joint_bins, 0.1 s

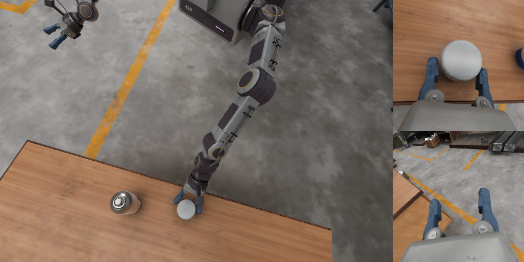R joints 131 54 16 108 8 49 -42, 523 -401 167, 88 -33 -34, -35 -94 0, 72. L joints 94 29 28 52 14 6 -27, 617 399 29, 70 23 -67, 31 -95 0, 72. Torso joints 411. Base. Camera 658 393 742, -35 -20 -91, -65 76 9

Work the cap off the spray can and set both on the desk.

128 128 128 128 128 128 128 255 142 136 125 153 132 140 128 255 128 128 128 128
